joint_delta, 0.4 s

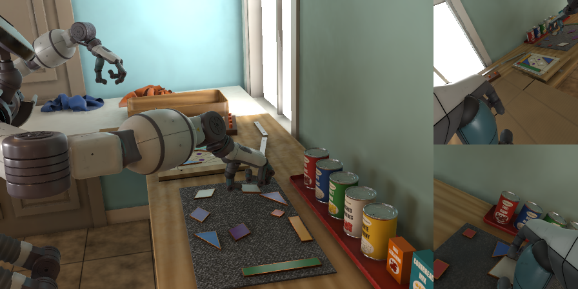R joints 140 68 -110 104 68 -50 56, 811 -373 52, 5 16 -99, 99 -11 3, 25, tips 24 26 134, 25 89 136, 9 55 79. L joints 149 104 -86 127 109 -76 5, 480 441 222, -7 -16 -98, -91 41 0, 19, tips 25 -31 133, 25 -86 135, 9 -54 93. Torso joints 293. Camera 448 -1509 641, 22 91 -35, 97 -26 -6

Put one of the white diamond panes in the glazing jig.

R491435507517578556378485t501512496i502487496m500500500 L501500501499501499500499m499500499 T499
